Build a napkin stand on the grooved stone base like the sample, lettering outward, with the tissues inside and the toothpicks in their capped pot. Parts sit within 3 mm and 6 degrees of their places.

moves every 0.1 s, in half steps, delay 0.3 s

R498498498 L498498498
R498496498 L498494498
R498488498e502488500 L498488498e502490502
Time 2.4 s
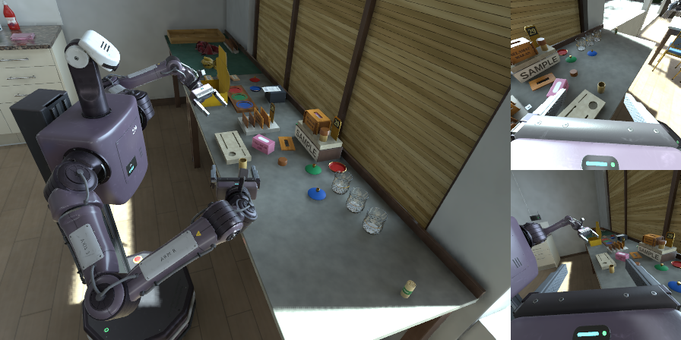C538 R486645434487507599599506513110e426662337 L461665566570550448439504421110e347643564

R498478498e500476500 L498478498e502478502
R498468496e500466500 L498466498e502466502
R496460496e502462502 L498458498e502460502
R498450498e502458502 L498450498e502456502
R498448498e504456502 L498448498e502458502
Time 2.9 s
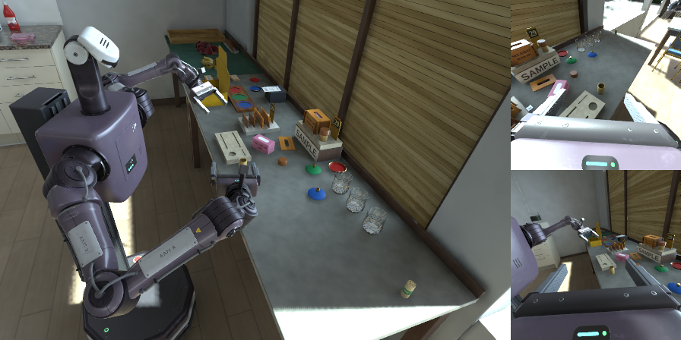C538 R486641434487507599599506513110e426659337 L461661566570550448439504421110e347641564

R498454498e502458502 L498454498e502460502
R498460498e500460502 L498458498e502460502
R498460498e500460500 L498460498e500458502
R498460498e502462500 L498460496e500462502
R496466498e500466502 L498464496e502468500
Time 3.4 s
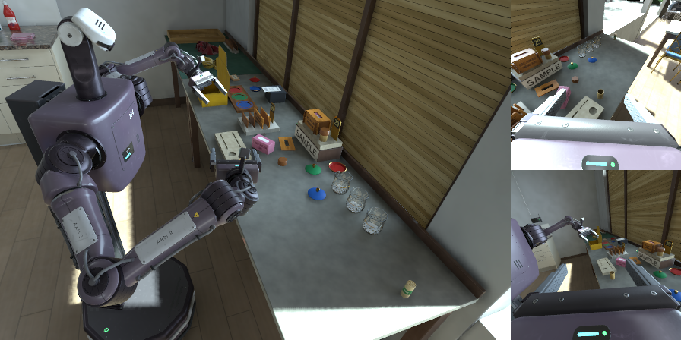C538 R486629434487507599599506513110e426648337 L461648567570550448439504421110e347630564

R496460496e500462502 L498458498e502462502
R498458496e500458500 L498458500e502458502
R498458498e502458500 L496458498e502460502
R498462498e502462502 L498460496e502462500
R498460498e502462502 L498460496e502460502
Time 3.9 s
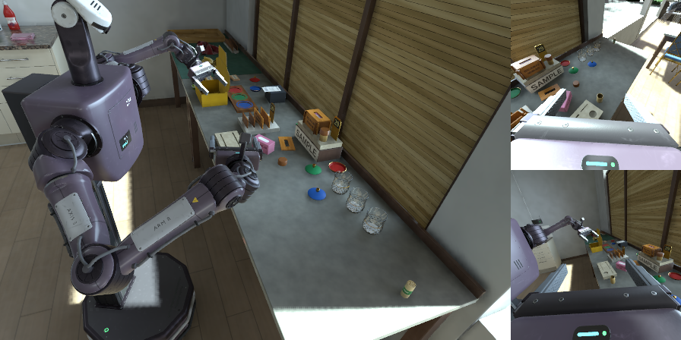C538 R486618434487507599599506513110e426638337 L461638567570550448439504421110e347619564

R498462498e500462500 L498462498e502462502
R496462498e500462500 L498462498e502464502
R496462496e500462500 L498462498e502462502
R498462496e502462502 L498460498e502462502
R498462498e502462502 L496460498e502462502
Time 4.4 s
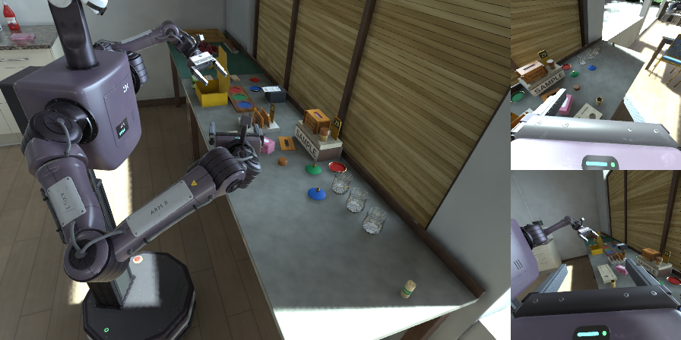C538 R486607434487507599599506513110e426627337 L461627566570550448439504421110e347608564

R498462498e502460502 L498460498e502462502
R496462498e500460500 L498462498e502460500
R496466498e500462500 L498466498e500462500
R498474496e498466500 L496474496e500468500
R498484496e500480502 L498484496e500480500
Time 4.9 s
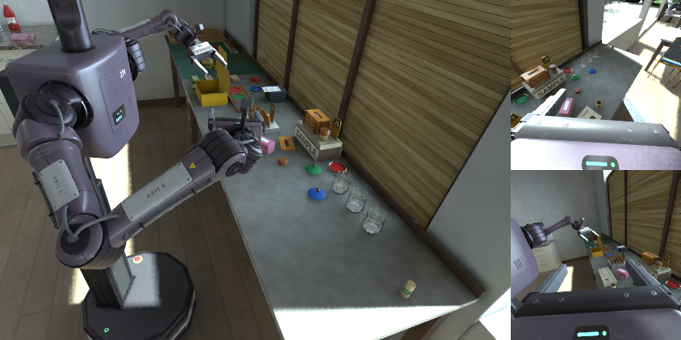C538 R486597434487507599599506513110e426616337 L461617567570550448439504421110e347598564

L498494498e502494502
hold
R498498498 L498496498
hold
hold
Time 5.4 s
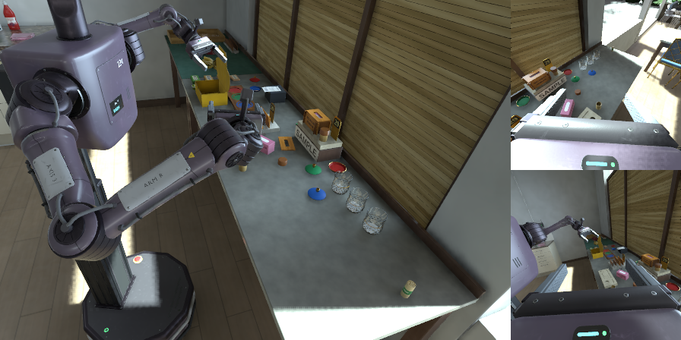C538 R486593434487507599599506513110e425609337 L461613566570550448439504421110e347591564

B501500498
B506499493
B514498485
B522497477
B529497468
B535496461
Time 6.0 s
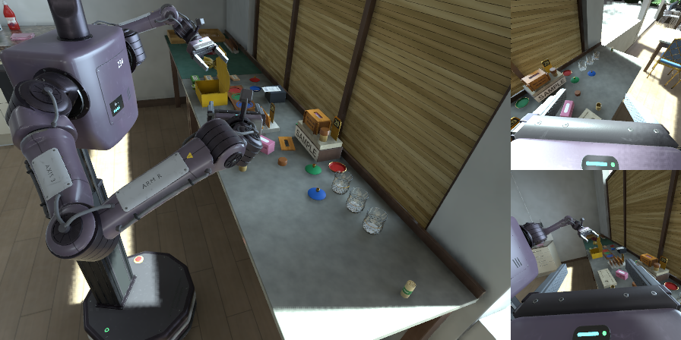C538 R487592432488507599599506511110e425610336 L464612565569549447438504422110e349591564

B541494455
B545493451
B549492446
B551492443
B553491441
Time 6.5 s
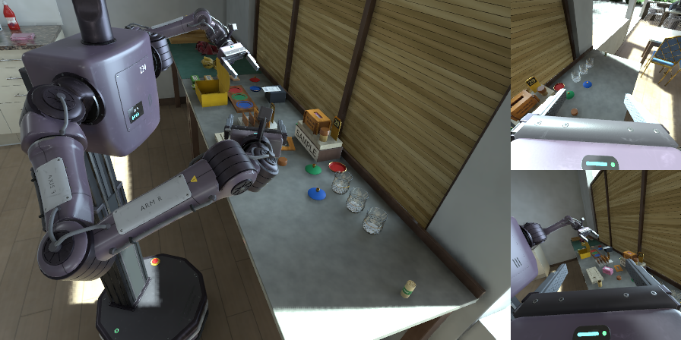C538 R500592415501507600600506499110e427610326 L494612549562550439429504430110e380591562

B554491440
B554491440
B552492442
B549493445
B545493449
